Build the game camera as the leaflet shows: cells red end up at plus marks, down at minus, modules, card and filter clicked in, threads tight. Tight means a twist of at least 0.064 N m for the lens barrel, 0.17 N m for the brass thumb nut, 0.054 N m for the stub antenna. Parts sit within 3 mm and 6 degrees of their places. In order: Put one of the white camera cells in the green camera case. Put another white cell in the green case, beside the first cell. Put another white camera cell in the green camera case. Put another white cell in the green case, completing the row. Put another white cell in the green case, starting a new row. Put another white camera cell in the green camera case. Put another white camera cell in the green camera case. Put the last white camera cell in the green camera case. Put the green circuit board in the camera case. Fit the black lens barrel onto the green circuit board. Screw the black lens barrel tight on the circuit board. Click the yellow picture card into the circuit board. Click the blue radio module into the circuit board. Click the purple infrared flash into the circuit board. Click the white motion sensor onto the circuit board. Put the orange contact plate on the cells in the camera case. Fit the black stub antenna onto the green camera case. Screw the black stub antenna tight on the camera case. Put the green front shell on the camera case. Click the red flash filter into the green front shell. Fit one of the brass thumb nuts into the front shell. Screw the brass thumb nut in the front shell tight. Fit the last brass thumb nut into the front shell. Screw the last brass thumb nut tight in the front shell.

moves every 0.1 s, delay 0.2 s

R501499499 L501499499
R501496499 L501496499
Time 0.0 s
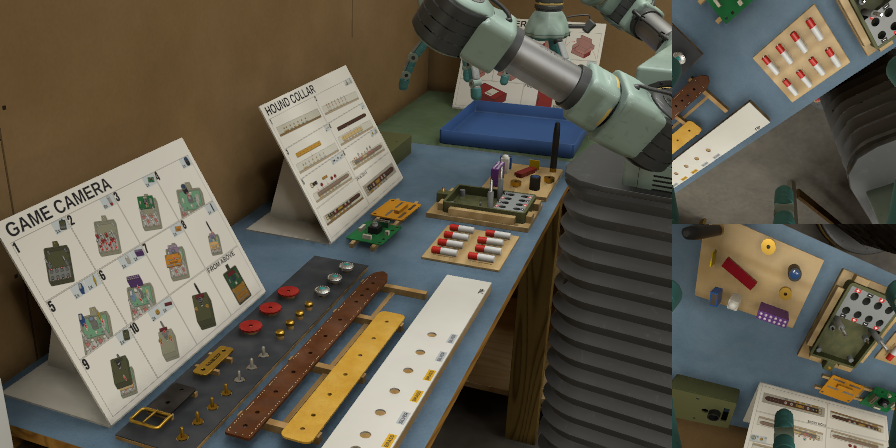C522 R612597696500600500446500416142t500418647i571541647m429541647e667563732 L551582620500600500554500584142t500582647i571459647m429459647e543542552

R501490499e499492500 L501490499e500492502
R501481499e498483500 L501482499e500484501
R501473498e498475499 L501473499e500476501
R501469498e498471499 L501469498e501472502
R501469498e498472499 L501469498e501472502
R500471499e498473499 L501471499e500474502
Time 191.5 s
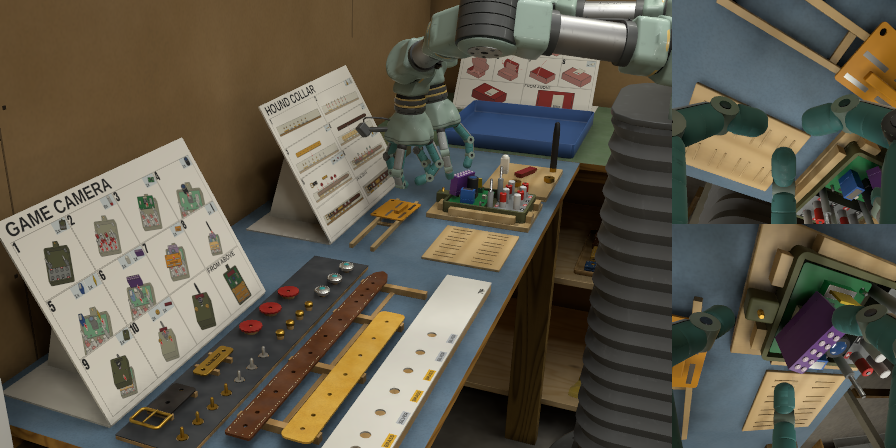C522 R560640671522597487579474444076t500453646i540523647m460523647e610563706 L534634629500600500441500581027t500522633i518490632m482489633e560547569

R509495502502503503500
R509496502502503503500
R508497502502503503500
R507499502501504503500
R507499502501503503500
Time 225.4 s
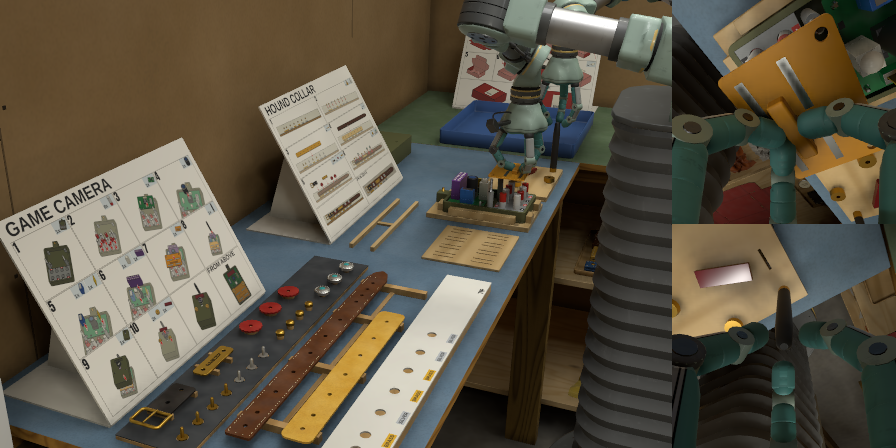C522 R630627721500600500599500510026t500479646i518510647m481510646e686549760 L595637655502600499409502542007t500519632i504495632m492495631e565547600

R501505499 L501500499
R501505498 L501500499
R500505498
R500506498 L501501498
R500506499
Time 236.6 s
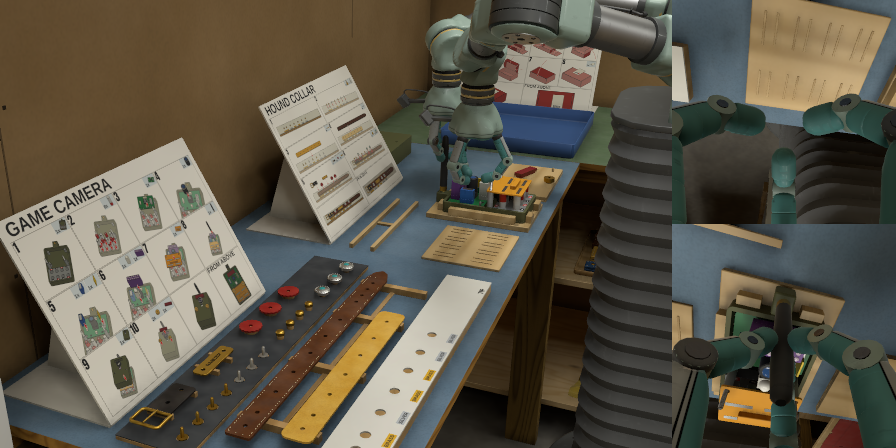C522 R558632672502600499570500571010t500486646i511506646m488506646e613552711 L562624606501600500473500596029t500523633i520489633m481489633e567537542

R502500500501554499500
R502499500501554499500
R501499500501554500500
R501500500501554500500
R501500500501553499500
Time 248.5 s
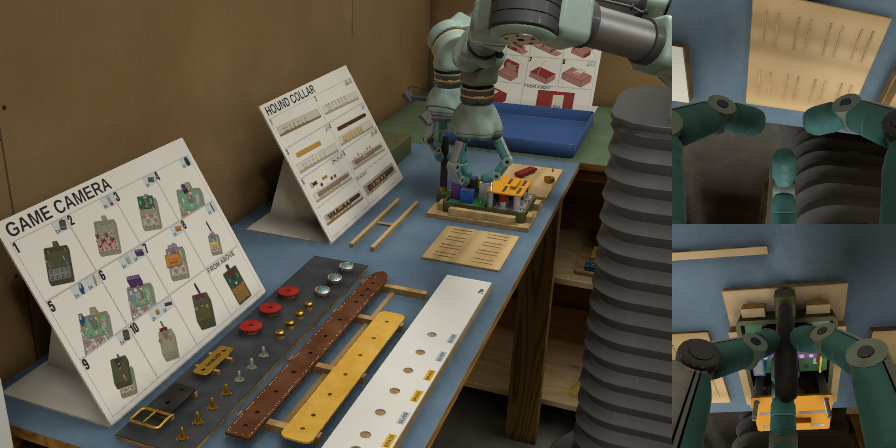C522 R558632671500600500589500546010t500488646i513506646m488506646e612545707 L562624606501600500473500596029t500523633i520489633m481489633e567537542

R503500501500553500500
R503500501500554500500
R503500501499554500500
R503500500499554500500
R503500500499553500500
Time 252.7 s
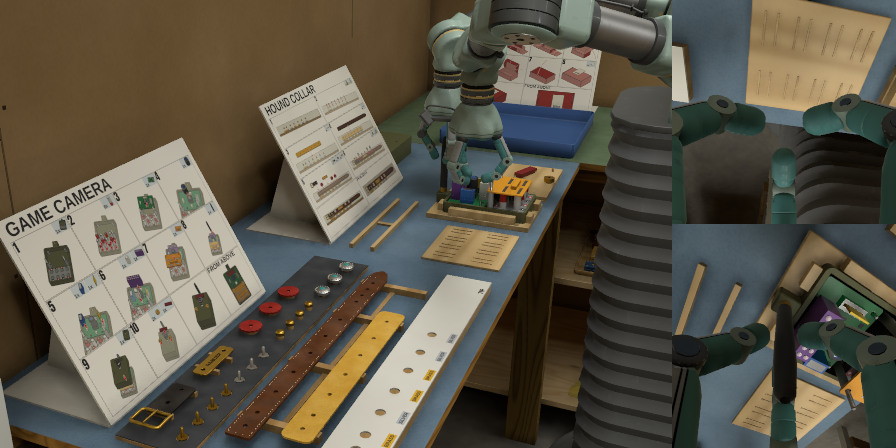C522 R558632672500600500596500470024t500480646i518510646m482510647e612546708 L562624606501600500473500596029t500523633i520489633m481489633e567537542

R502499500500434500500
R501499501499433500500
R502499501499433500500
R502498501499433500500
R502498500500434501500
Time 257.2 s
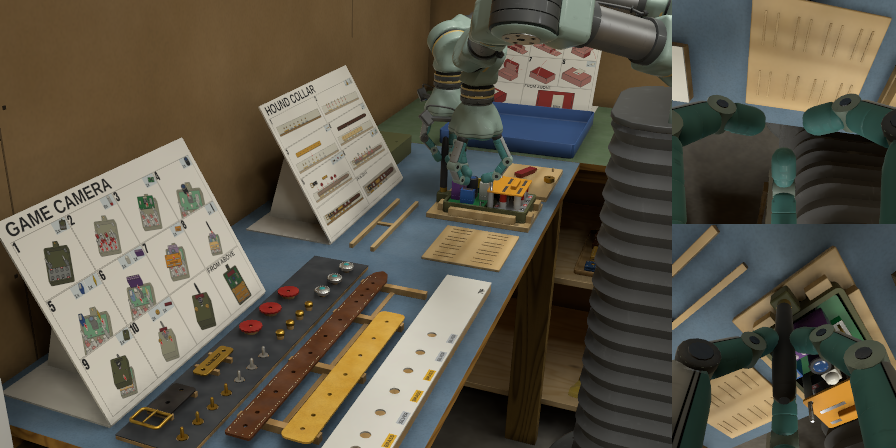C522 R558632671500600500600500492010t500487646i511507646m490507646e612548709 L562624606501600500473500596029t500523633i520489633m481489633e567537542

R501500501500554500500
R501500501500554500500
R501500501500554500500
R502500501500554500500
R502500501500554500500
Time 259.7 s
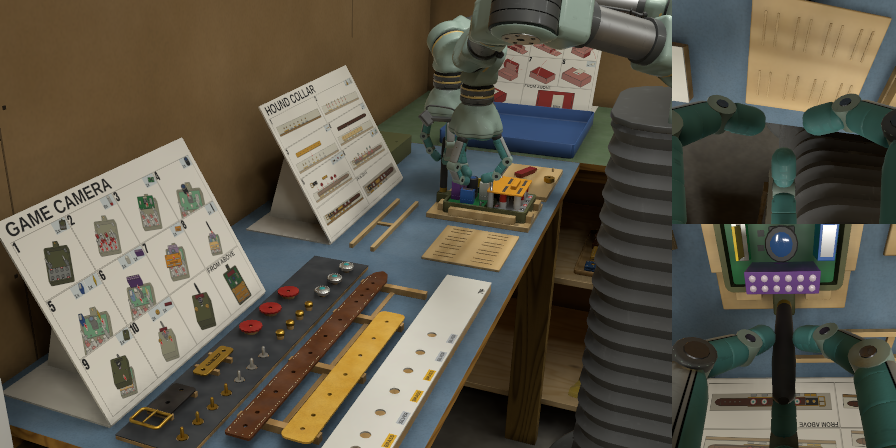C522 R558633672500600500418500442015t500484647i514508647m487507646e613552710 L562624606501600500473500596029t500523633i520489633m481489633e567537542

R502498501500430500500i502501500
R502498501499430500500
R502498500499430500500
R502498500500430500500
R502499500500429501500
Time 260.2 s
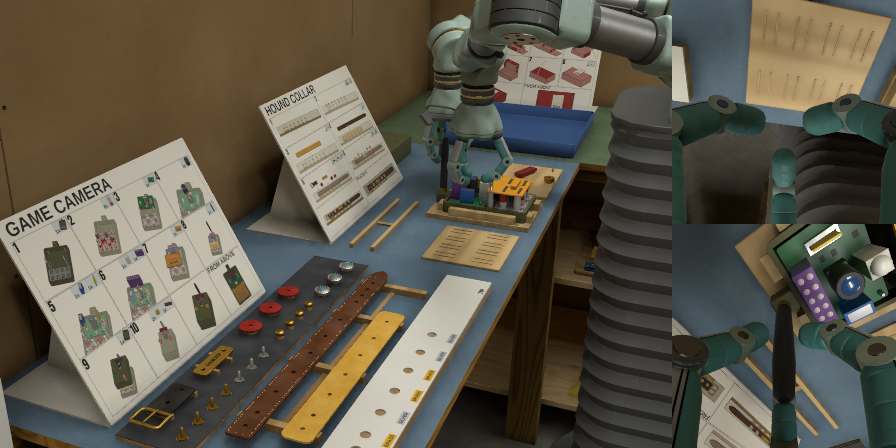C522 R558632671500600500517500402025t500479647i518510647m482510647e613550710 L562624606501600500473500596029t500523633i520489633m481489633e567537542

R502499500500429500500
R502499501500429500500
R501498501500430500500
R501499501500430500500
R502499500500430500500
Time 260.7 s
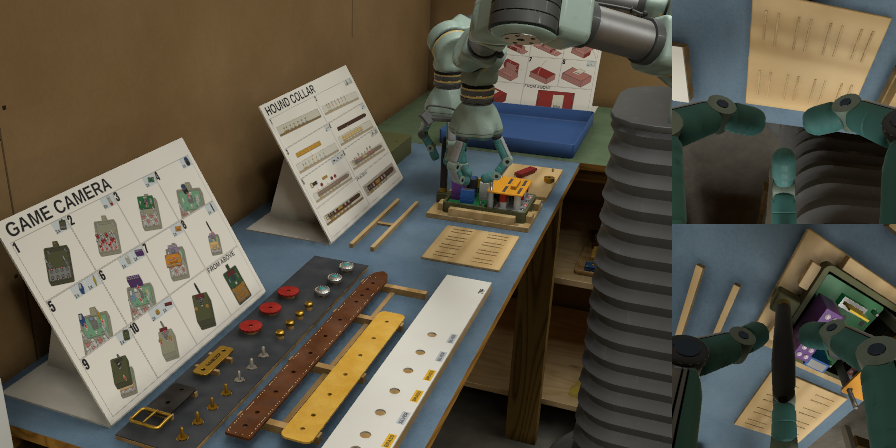C522 R558632671500600500595500469026t500479647i518510647m482510647e613549709 L562624606501600500473500596029t500523633i520489633m481489633e567537542

R502499500500430500500
R502498501499430500500
R502498501499430500500
R502498501499430500500
R502499501500429501500
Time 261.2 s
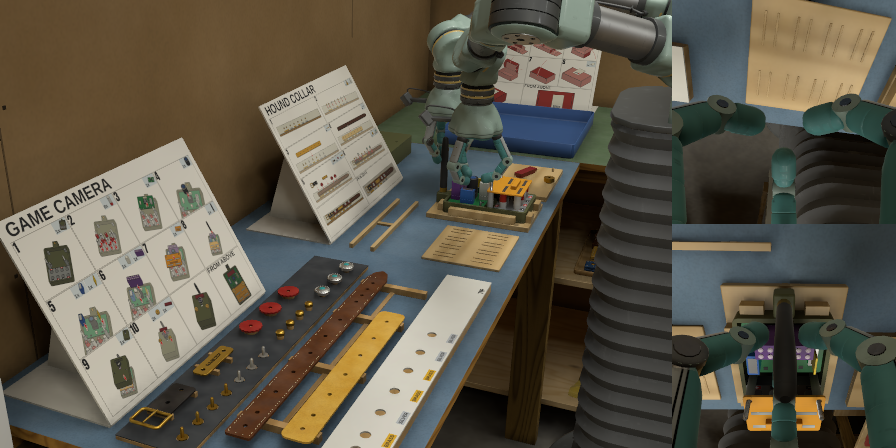C522 R558632671501600500573499568026t500479647i518510647m482510647e612548709 L562624606501600500473500596029t500523633i520489633m481489633e567537542

R501499500500429501500
R501499500500430501500
R501498500500430500500
R502498501500430500500
R502499501500430500500
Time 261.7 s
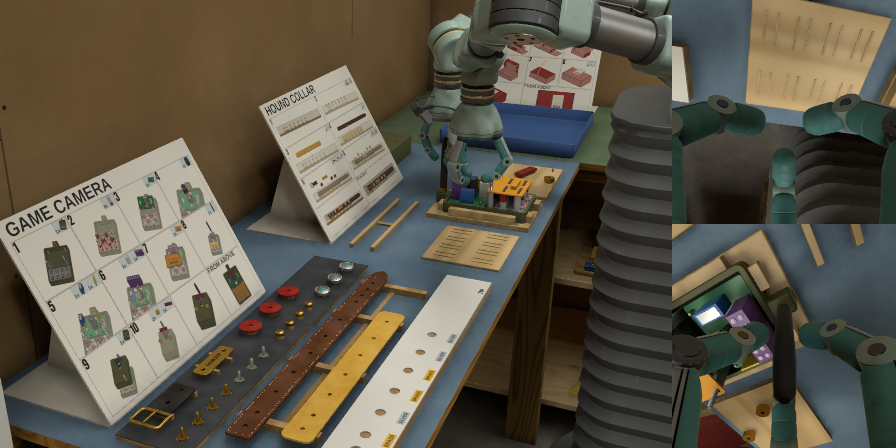C522 R558632671500600500475500597026t500479647i518510647m482510647e612547709 L562624606501600500473500596029t500523633i520489633m481489633e567537542

R502499501500430500500
R502499501500433500500t500505500i496498500m503498500
R502498500500449500500t500506500i495497500m504497500
R502499500500468500500t500506500
R501499500500485500500t500506500i495497500m504497500
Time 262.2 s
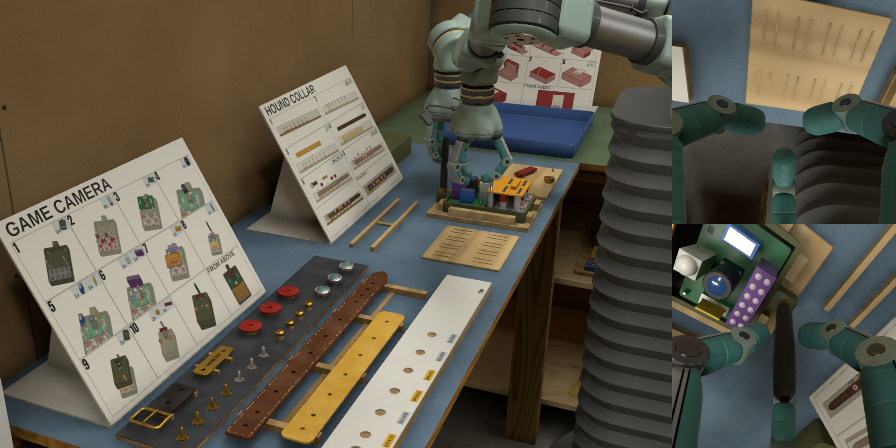C522 R558632672500600500404500527022t500481647i517510647m483510647e613547709 L562624606501600500473500596029t500523633i520489633m481489633e567537542

Rt500506500i495497500m505498500
Rt500501500i495497500m505498500
Rt500505497i495497497m504498497
Rt500511494i488493492m512493493
Rt500517490i481489486m518490487
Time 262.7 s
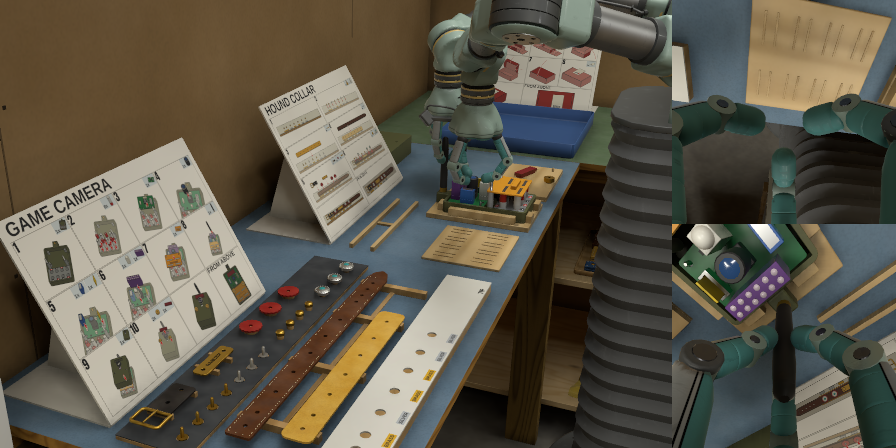C522 R558632671500600500400500507013t500486648i512507648m487507648e612547708 L562624606501600500473500596029t500523633i520489633m481489633e567537542

Rt500518490i480488486m520489487
R502499501500510500500
R502499501500527500500m519489488
R502499501500543500500
R502500501500551500500
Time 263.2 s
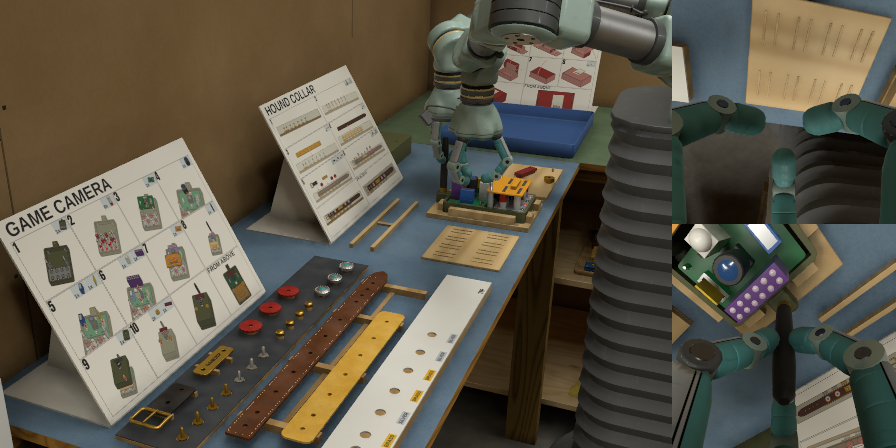C522 R558633671500600500401500513010t500488646i511506646m488507646e612547708 L562624606501600500473500596029t500523633i520489633m481489633e567537542

R502500501500553500500
R502501501500554500500
R502501501500554500500
R502500501500554500500
R502500501500554500500
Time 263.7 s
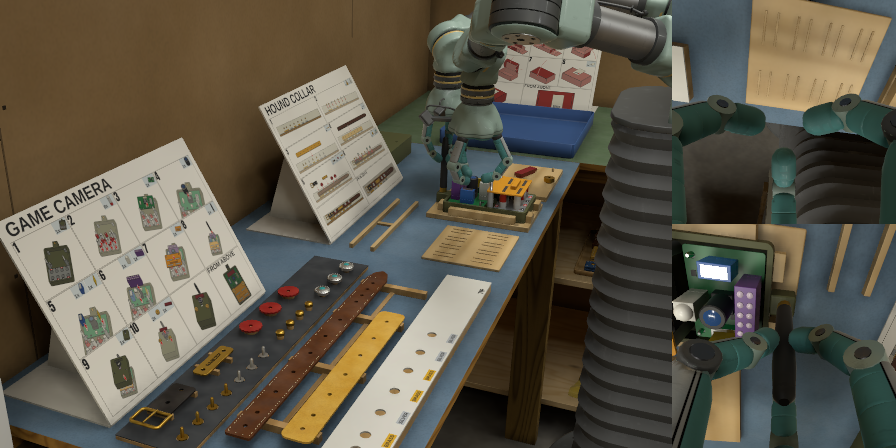C522 R558633671500600500438500579010t500488646i511506646m488507646e612548708 L562624606501600500473500596029t500523633i520489633m481489633e567537542

R502500501500554500500
R502500501500554500500
R502500501500553500500
R502500501500553500500
R503500500500554500500
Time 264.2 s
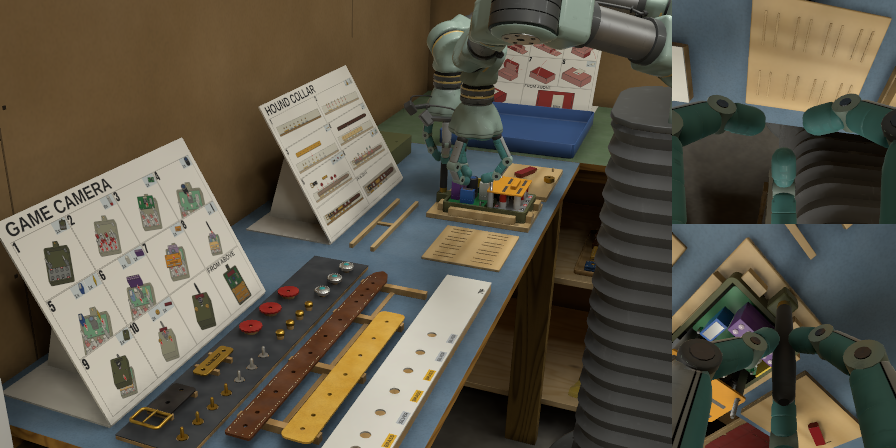C522 R558633671500600500516500599010t500488646i511506646m488507646e612548709 L562624606501600500473500596029t500523633i520489633m481489633e567537542

R503500500500554500500
R503500500500548500500
R502500500500539500500t500516491i480489487m518488488
R502500500500530500500
R502500500500526500500
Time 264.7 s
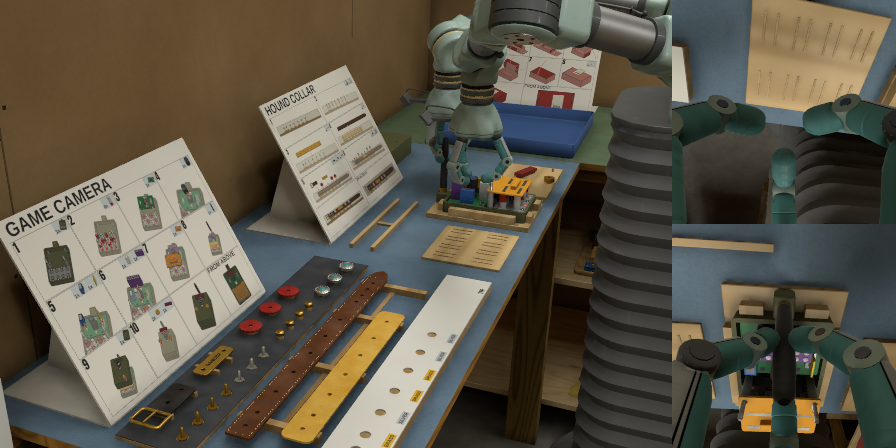C522 R558633671500600500581500559010t500487646i511506646m489507646e613549710 L562624606501600500473500596029t500523633i520489633m481489633e567537542

R502500500500521500500
R502500501500516500500
R502500501500511500500i478491486m516486488
R502499501500509500500
R502500501500508500500i477493486m515485488
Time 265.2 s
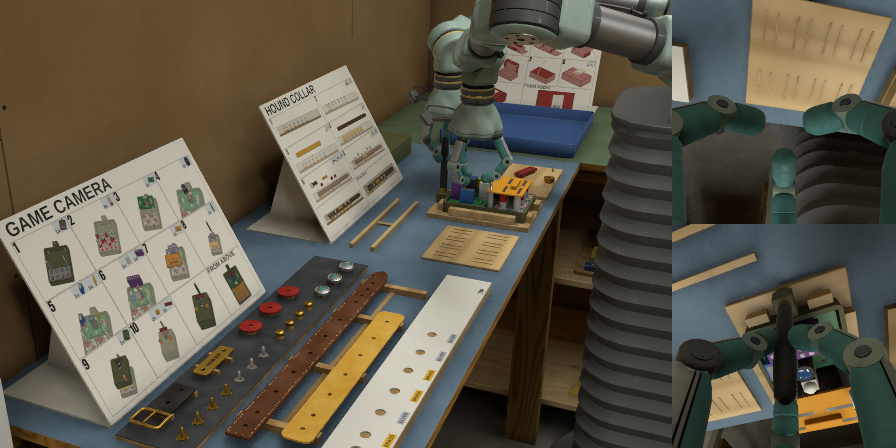C522 R558633671500600500596500528010t500488646i513505646m490508646e613550710 L562624606501600501473500596029t500523633i520489633m481489633e567537542

R502500500500508500500
R502499501500499500500m515484488
hold
hold
Ri477494486m514484488
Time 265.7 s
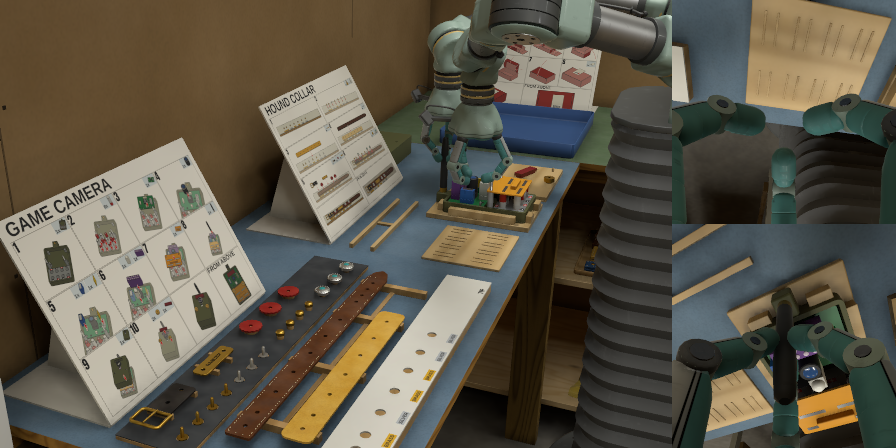C522 R558633671500600500598500519010t500488646i512505646m490508646e613550710 L562624606501600500473500596029t500523633i520489633m481489633e567537542

hold
Rt500513494i483494491m511487492
Rt500504498i494498497m504495497
Rt500499500i501500500m500501500
Rt500498500i502501500m498501500
Rt500497500i503502500m497501500
R501499500t500496500i503502500m497502500
Rt500494499i504504500m495502500
Rt500496499
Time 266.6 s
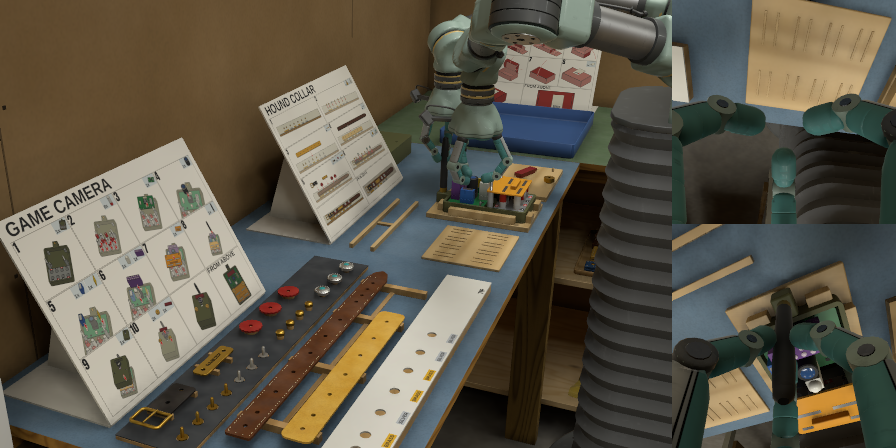C522 R558633672500600500597500523015t500484647i514506646m487509646e613550710 L562624606501600500473500596029t500523633i520489633m481489633e567537542

R502498500t500498500m497500500
Ri500502500
R502496500i500501500
R502487501
R502475501
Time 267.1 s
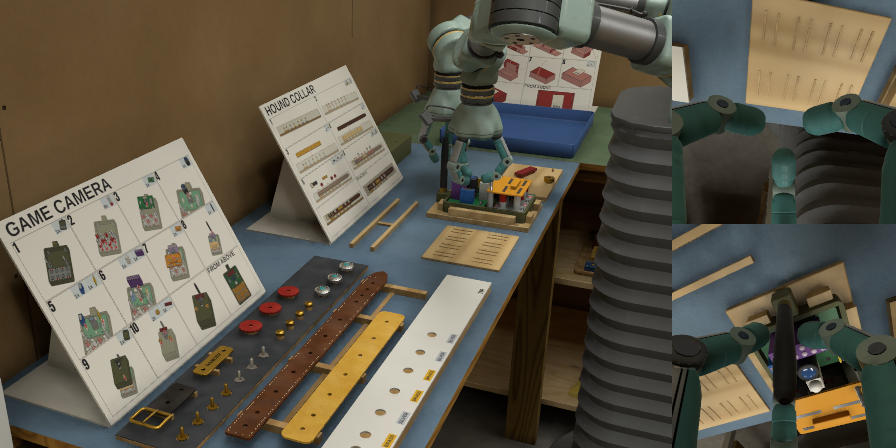C522 R558633671500600500597500523025t500479647i518510646m482510646e613550710 L562624606501600500473500596029t500523633i520489633m481489633e567537542

R502463501
R502457500500502500500t500496500i504502500m496502501
R505464500500507500500t500491500i507504500m493504501
R509475500500513500500t500492500i507504500
R514487502500521500500m495503500
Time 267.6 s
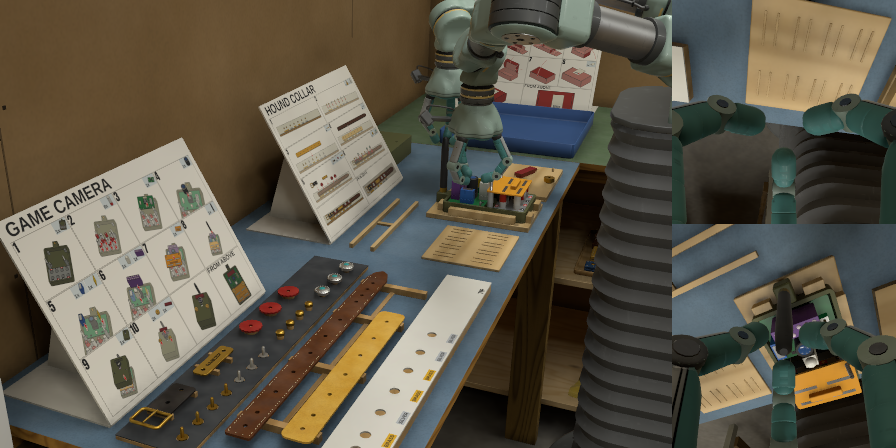C522 R558620672500600500598500521028t500478647i519511646m481511646e614543710 L562624606501600500473500596029t500523633i520489633m481489633e567537542

R518493503500527500500
R522497503500534500500
R524499502500539500500
R527500502499544500500
R528501502499545500500
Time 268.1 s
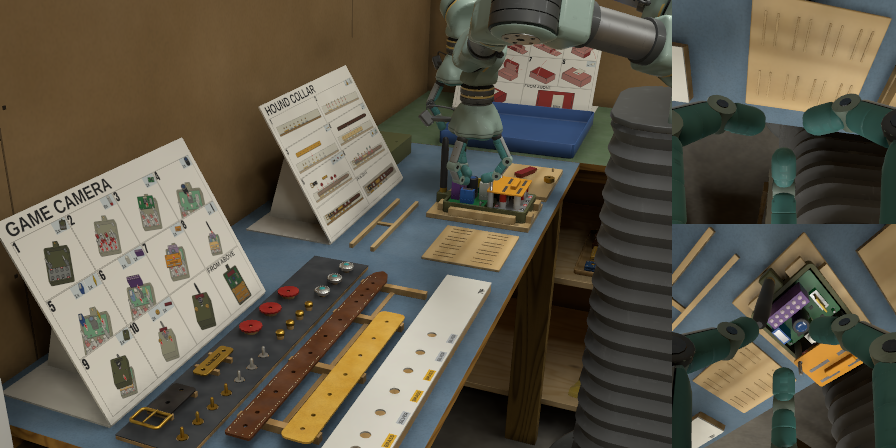C522 R564616672499600500599501484042t500471647i525514646m475514647e618538714 L562624606501600500473500596029t500523633i520489633m481489633e567537542

R527501502500538500500
R523501502500529499500
R515500501500517499500
R508500501
R503500500500502500500
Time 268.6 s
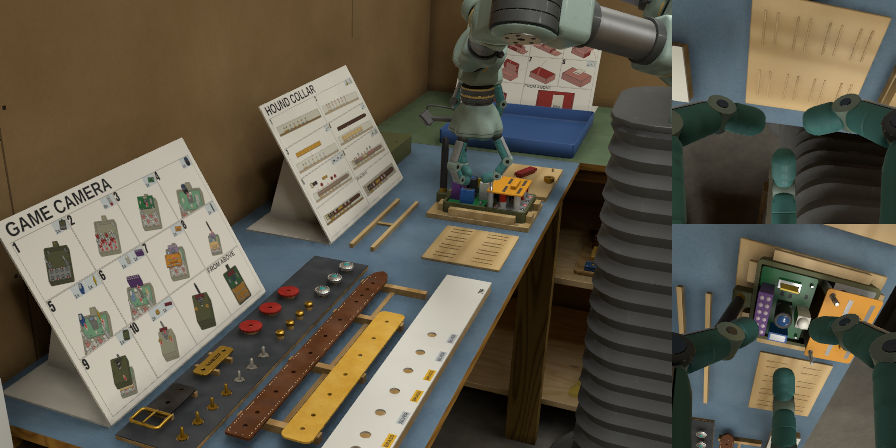C522 R575616673500600500574500433042t500471647i525514646m475514647e622537720 L562624606501600500473500596029t500523633i520489633m481489633e567537542

hold
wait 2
R502499501 B500500501
R503498502 B500500502
R504498503500501500500 B500500504
R505498505 B501500506
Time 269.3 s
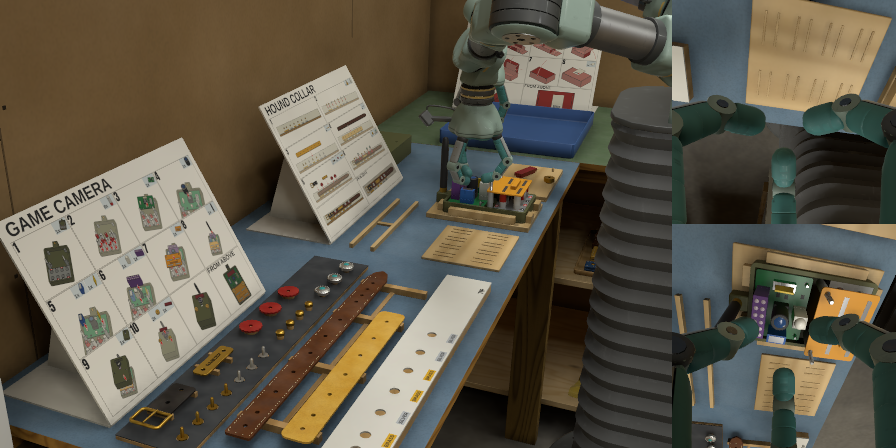C522 R576617673500600500572500431042t500471647i525514646m475514647e623537721 L562624606501600500473500596029t500523633i520489633m481489633e567537542

R505499506500502500500 B501499508
R506499507500502500500 B501499509
R507499508500503500500 B501499510
R509499509500503500500 B502499512
R509499510500503500500 B502499514
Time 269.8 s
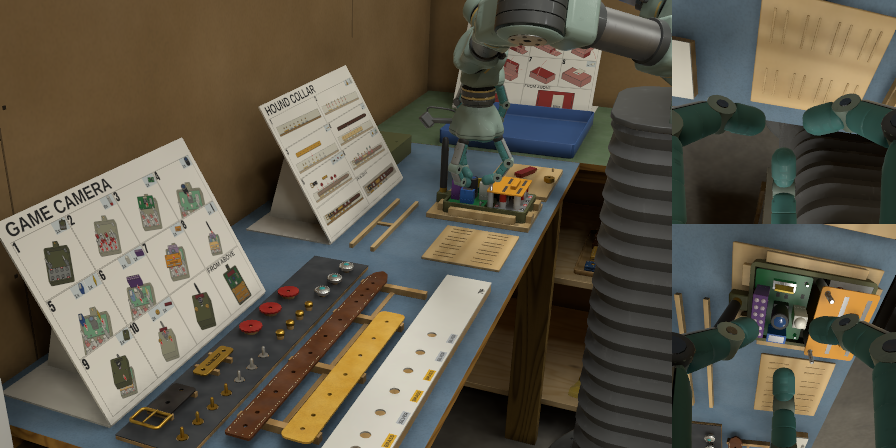C522 R576617673500600500572500431042t500471647i525514646m475514647e622537722 L562624603501600500470500595029t500523633i520489633m481489633e569537539

R509499511500503500500 B502499515
R510499512500504500500 B502499516
R511499513500504500500 B502499517
R512499514500504500500 B502499519
R513498515500504500500 B502499520
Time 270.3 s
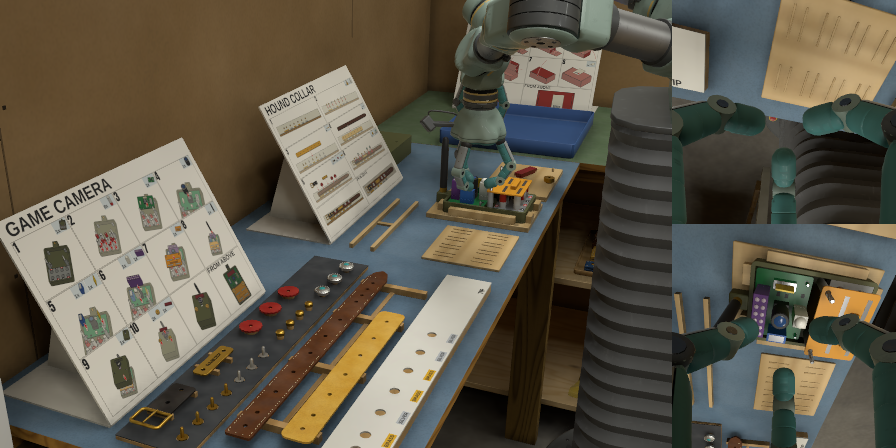C522 R575617672500600500572500431042t500471647i525514646m475514647e619537724 L562624598501600501465500594029t500523633i520489633m481489633e572537535

R514498515500505500500 B502499521
R514499516500505500500 B502499521
R514499516500505500500 B503498522
R514499517500506500500 B503498523
R514499518500506500500 B503499524
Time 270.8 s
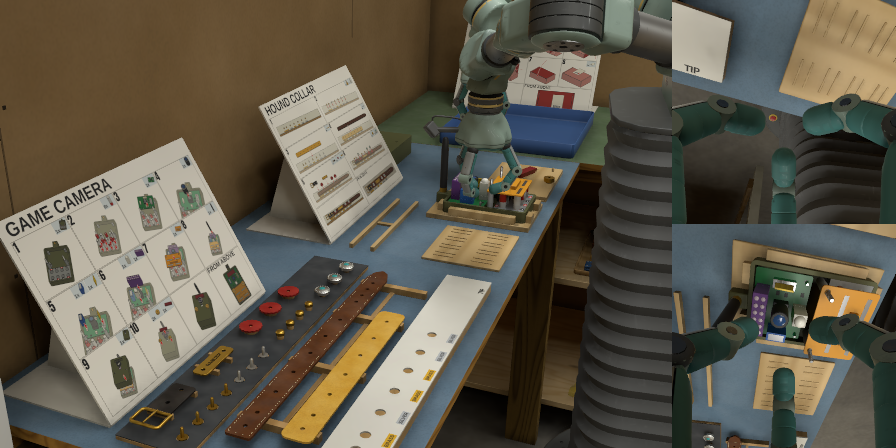C522 R575617672500600500573500431042t500471647i525514646m475514647e615537727 L563624590501600501458500591029t500523633i520489633m481489633e578537528

R515499519500506500500 B503499525
R516499518500506500500 B503498525
R516499518500506500500 B502498525
R516499519500506500500 B503499525
R516498519500506500500 B503499525
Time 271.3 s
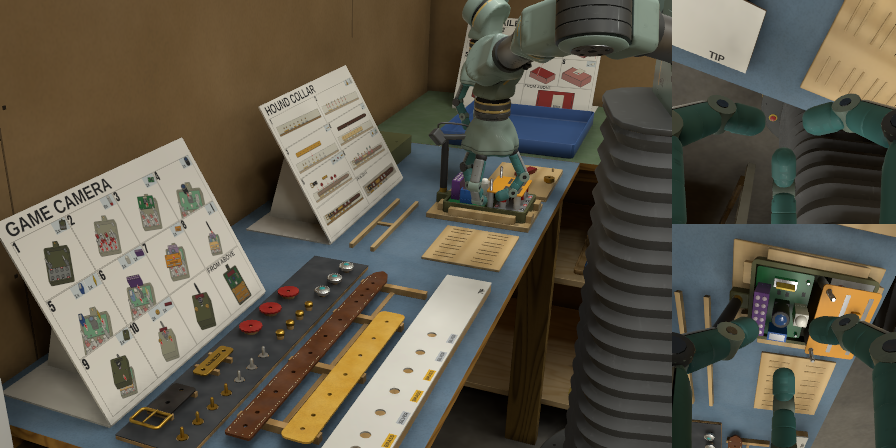C522 R575617672500600500572500431042t500471647i525514646m475514647e610537730 L565624581501600501450500587029t500523633i520489633m481489633e585537520

R515499518500506500500e514498515 B503498525
R515499518500506500500 B503498525
R516499518500506500500 B503498525
R515499518500505500500 B503499525
R515499518501505500500 B503499524
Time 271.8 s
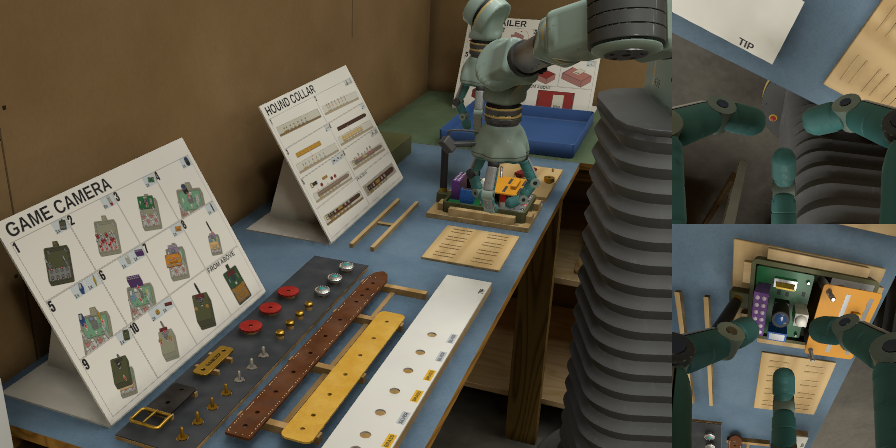C522 R575617672499600500572500431042t500471647i525514646m475514647e605536732 L568624572501600501442500582029t500523633i520489633m481489633e593537513

R514499517501505500500 B502498523
R514499516500506500500 B502498523
R514499516500505500500 B503499522
R513498516500505500500 B503499521
R512499515500505500500 B502499520
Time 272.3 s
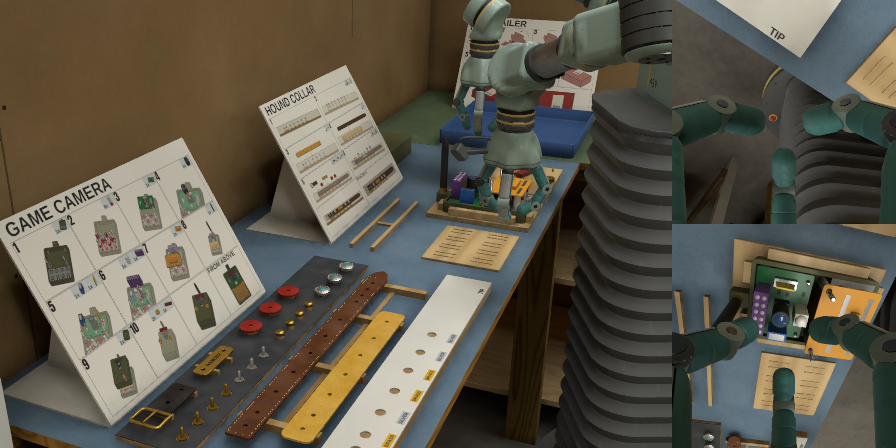C522 R575617672499600500573500431042t500471647i525514646m475514647e600537734 L571624563501600501435500576029t500523633i520489633m481489633e601537507

R512499514500505500500 B502499519
R512499513500504500500 B502499517
R511498512500504500500 B502498516
R510499511500503500500 B502499515
R509499511500503500500 B501499514
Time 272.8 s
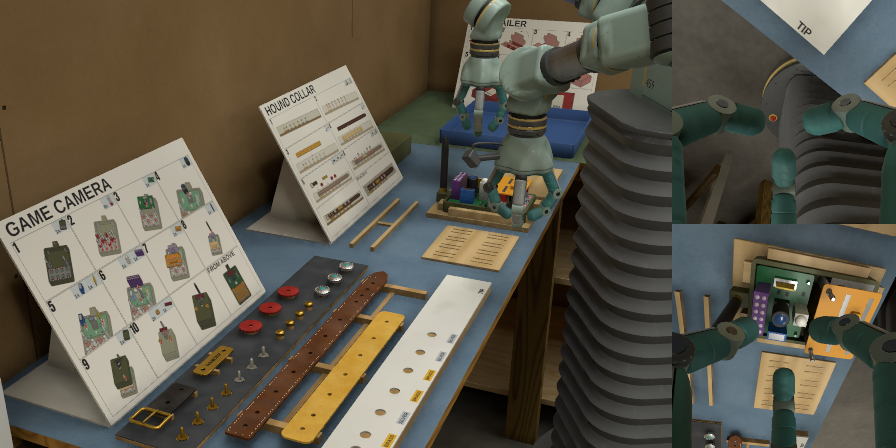C522 R575617672499600500572500431042t500471647i525514646m475514647e597538736 L574624557501600501431500572029t500523633i520489633m481489633e608537503

R508499509500503499500 B501499512
R507498508 B501499511
R506499507500502500500 B501500509
R505499505501502500500 B501500507
R505499504 B501500506
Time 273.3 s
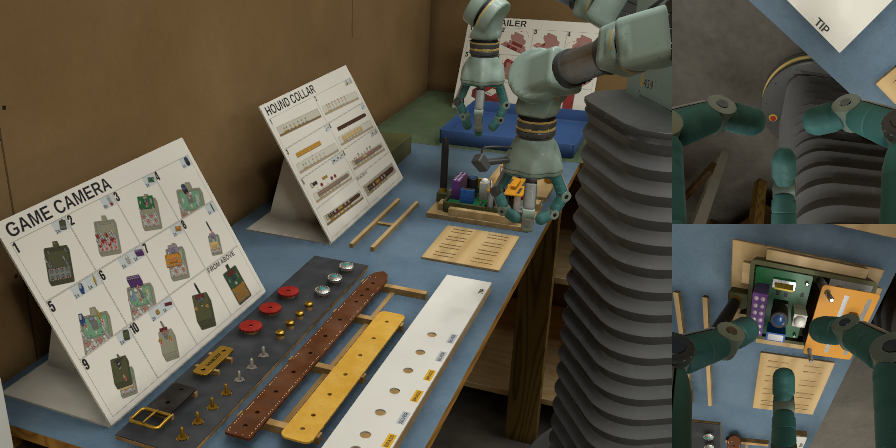C522 R575617672500600500573500431042t500471647i525514646m475514647e595539738 L576624553500600501427500568029t500523633i520489633m481489633e614537500

R503499503500501500500 B501499505
R502499502
hold
hold
hold
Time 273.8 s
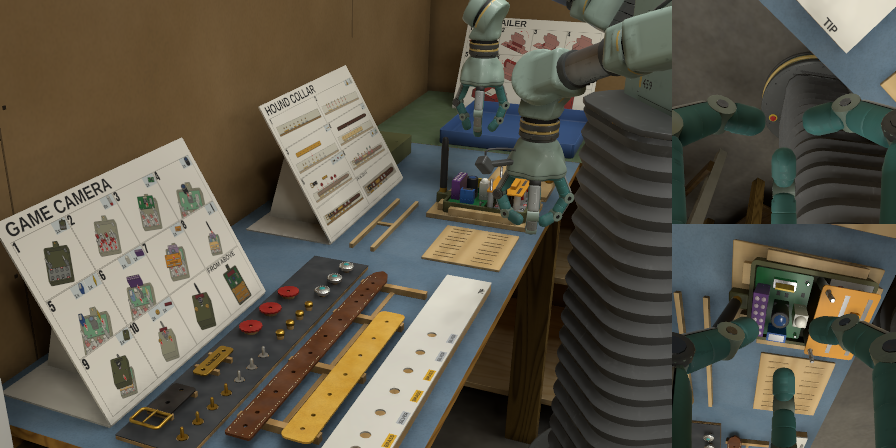C522 R575617672500600500573500431042t500471647i525514646m475514647e593540738 L577624551501600501426500567029t500523633i520489633m481489633e616537499

hold
R494502510500498500500
R485505522500495500500
R473510539500491500500
R465513552500486500500
R460515560500482500500e521519522
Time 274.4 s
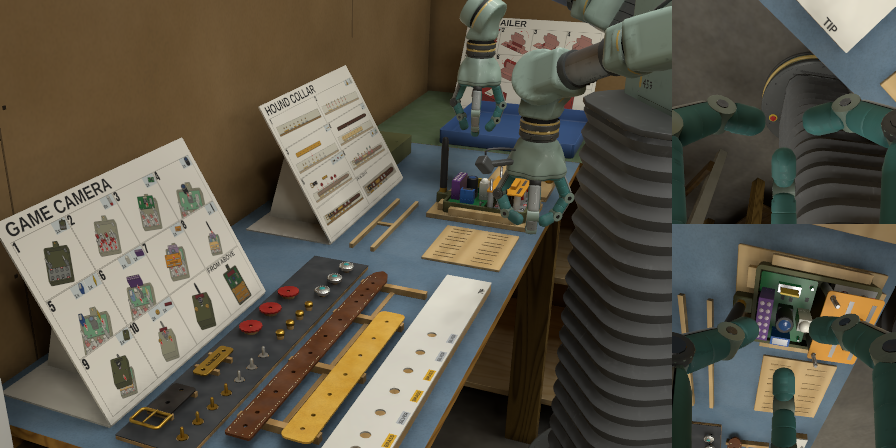C522 R573618675500600500574500433042t500471647i525514646m475514647e595541740 L577624551500600501426500567029t500523633i520489633m481489633e615537499

R457516563500479501500e517522518
R457517563501477501500e511523513
R456516563501475501500e504516506
R457516562501474501500e499510501
R457516562501474501500e491508495
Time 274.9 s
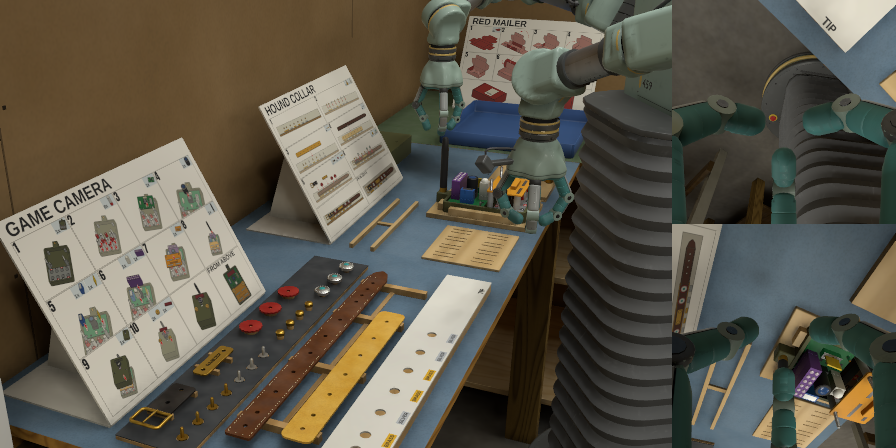C522 R555624700500600499589499455042t500471647i525514646m475514647e604549749 L577624552500600501426500567029t500523633i520489633m481489633e616537499

R456516562501475501500e487512492
R456516562501477501500
R458517559500479501500
R461518555500482501500
R469519543501486501500
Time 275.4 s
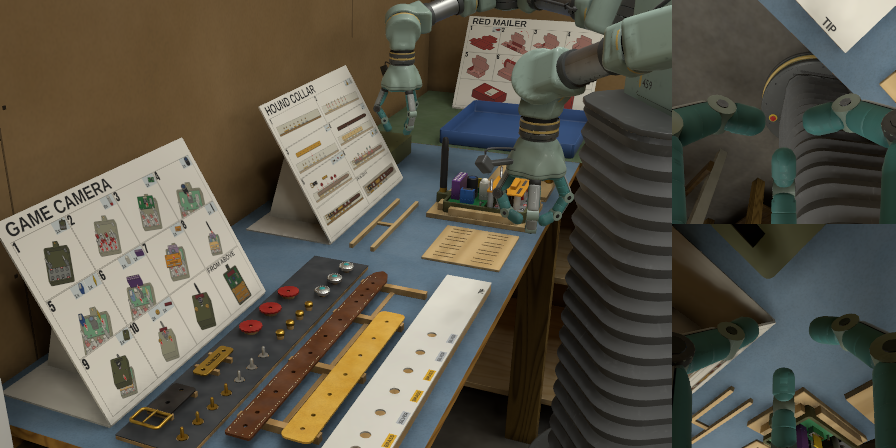C522 R536632728501600500600499491042t500471647i525514646m475514647e601554748 L577624552500600501426500567029t500523633i520489633m481489633e615537499

R478518530501490502500
R488513515
hold
hold
hold
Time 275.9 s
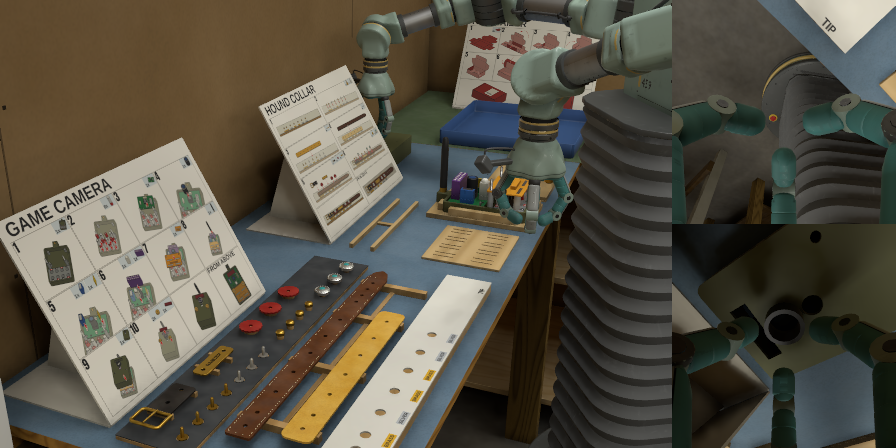C522 R523641747500600500599500511042t500471647i525514646m475514647e591562740 L577624552501600501426500567029t500523633i520489633m481489633e615537499

hold
R501498499
hold
R502503499
R503513499500500499500
R503518499
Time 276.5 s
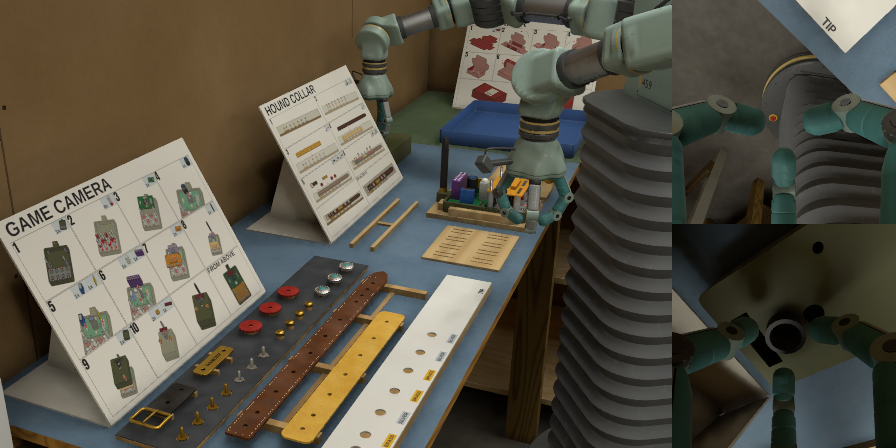C522 R522642747500600500599500511042t500471647i525514646m475514647e591562739 L577624552500600501426500567029t500523633i520489633m481489633e615537499

R502513499
Rt500505500i496498500m505498500
Rt500505500
Rt500505500i496498500
Rt500505500i496498500m504497500
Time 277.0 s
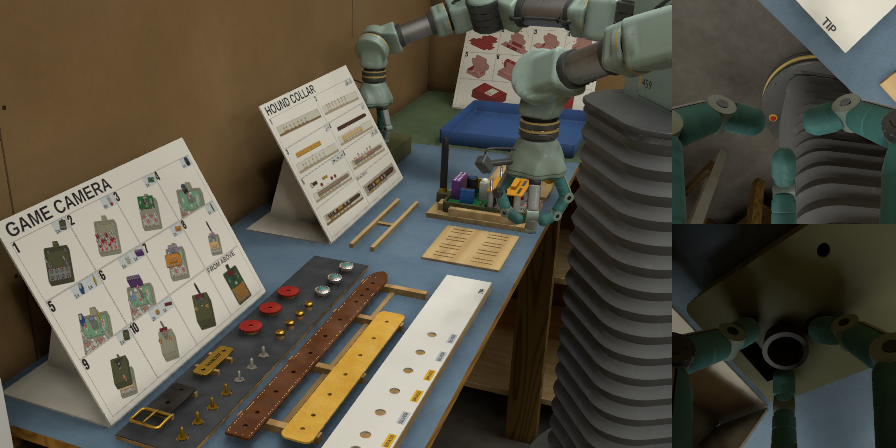C522 R523647747500600500599500511039t500473647i524514647m476514647e589565738 L577624552500600501426500567029t500523633i520489633m481489633e615537499

Rt500505500i496498500m504497500
Rt500505500i500501500m504497500
Rt500502499i497498499m503498499
R503500500t500507496i490494495m509494495
Rt500512494i483489491m516491491
Rt500514493i481489490m518490490
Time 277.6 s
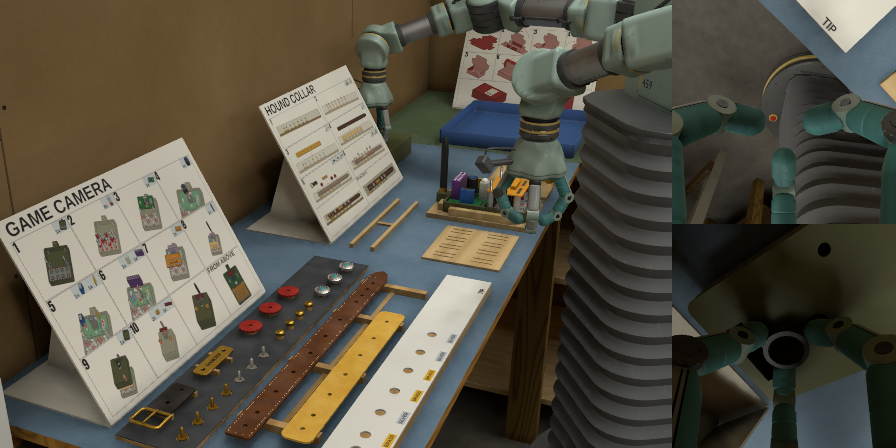C522 R522646747500600500599500511030t500478647i522513647m481512647e589565738 L577624552500600501426500567029t500523633i520489633m481489633e615537499

Rm517491491
hold
Rt500511495i483491492m515492493
Rt500513495i482490491m516492492
Rt500509497i487493494m512495495
Rt500510496i485492493m513494494
R503495499t500511495i483491492m515492493
R505487497500501500500t500513494i482489491m517491491
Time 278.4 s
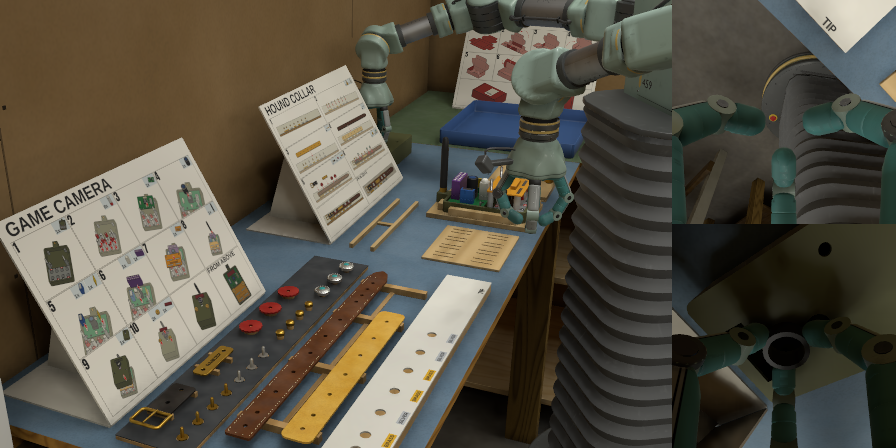C522 R523647747500600500599500511027t500480646i520512646m482511646e590565738 L577624552500600501426500567029t500523633i520489633m481489633e615537499

R511479491500504500500t500511495i484491492m515493493
R523475482500508500500t500508497i487492494m512495495
R534476473500511500500
R541478469500514500500t500509496i485492493m512494494
R543480467500516499500t500511495i483491492m514493493
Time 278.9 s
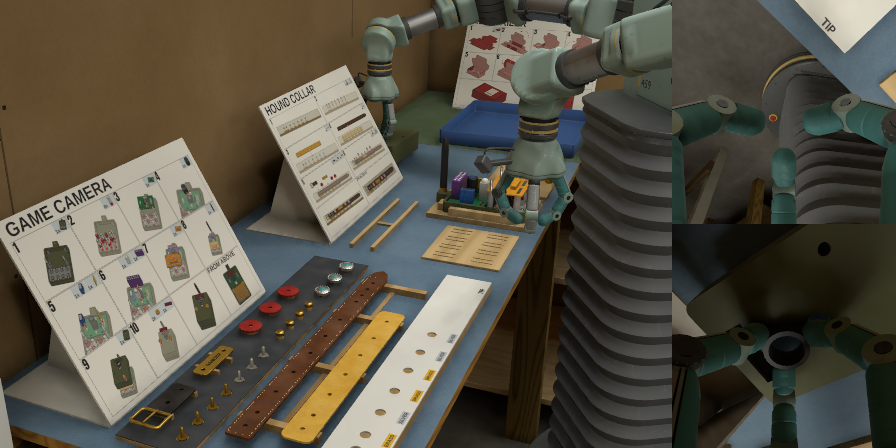C522 R527641744500600500600500505027t500479646i521512646m482511646e594561742 L577624552501600501426500567029t500523633i520489633m481489633e616537499

R543482467500518499500t500512495i482490491m516492492
R543483466500520499500t500513494i481489490
R543484466500521499500
R543484466500522498500m517492492
R543485467500523498500
